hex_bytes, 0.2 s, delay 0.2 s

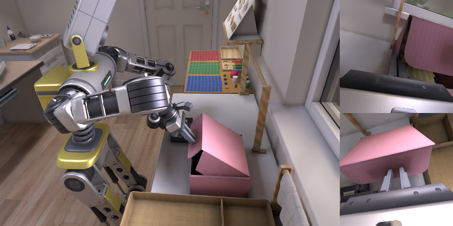R 45 605 736, 56 83 -7, -12 0 -99, 19. L 92 674 873, 96 24 -11, -10 -2 -99, 2. Base. Camera 810, -3 55 83, 100 6 0

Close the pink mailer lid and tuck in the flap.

81E80083A80D8977FBD4D800800800800800800F89800800800
